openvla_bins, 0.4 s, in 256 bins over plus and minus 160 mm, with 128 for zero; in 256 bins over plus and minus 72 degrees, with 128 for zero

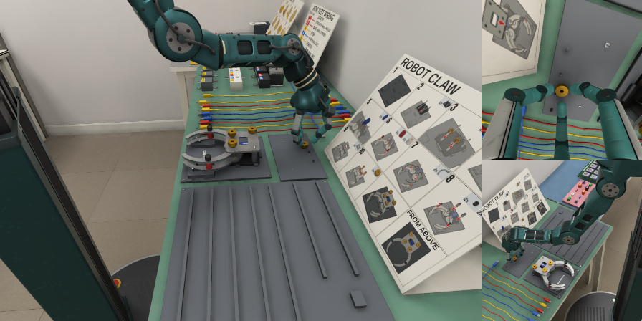R 180 -64 789, 2 81 59, -98 -11 18, 31, tips 0 -24 152, 21 12 152, -21 12 152. Base. Camera 446, -2 -81 -58

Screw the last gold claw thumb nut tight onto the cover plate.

128 133 132 128 128 128 54 128 128 128 128 128 128 128 128 128 128 128 128
